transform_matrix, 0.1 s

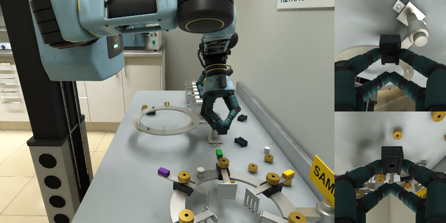R 423 -142 171, 8 -52 -85, 99 14 1, 19, tips 19 -15 131, 19 20 131, -19 5 127, -19 -5 127. L 413 111 161, -28 -20 -94, 55 -83 1, 19, tips 19 17 130, 19 -18 131, -19 -5 126, -19 5 126. Base. Camera 289 -721 452, -2 92 -39, 100 2 0
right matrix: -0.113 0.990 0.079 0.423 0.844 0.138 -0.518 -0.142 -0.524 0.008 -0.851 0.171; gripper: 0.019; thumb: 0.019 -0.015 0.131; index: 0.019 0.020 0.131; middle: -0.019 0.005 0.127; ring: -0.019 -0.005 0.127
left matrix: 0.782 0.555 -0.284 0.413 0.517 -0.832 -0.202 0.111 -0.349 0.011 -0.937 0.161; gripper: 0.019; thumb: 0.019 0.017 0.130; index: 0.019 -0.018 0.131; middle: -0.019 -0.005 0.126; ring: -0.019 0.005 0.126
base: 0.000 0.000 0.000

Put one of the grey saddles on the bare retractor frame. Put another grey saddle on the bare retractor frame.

right matrix: 0.142 0.986 -0.089 0.356 0.834 -0.168 -0.526 -0.116 -0.533 0.001 -0.846 0.193; gripper: 0.004; thumb: 0.019 0.011 0.117; index: 0.019 -0.019 0.108; middle: -0.019 -0.018 0.111; ring: -0.019 0.019 0.110
left matrix: 0.806 0.507 -0.305 0.351 0.471 -0.862 -0.187 0.111 -0.357 0.007 -0.934 0.161; gripper: 0.004; thumb: 0.019 -0.008 0.117; index: 0.019 0.020 0.108; middle: -0.019 0.017 0.111; ring: -0.019 -0.017 0.111
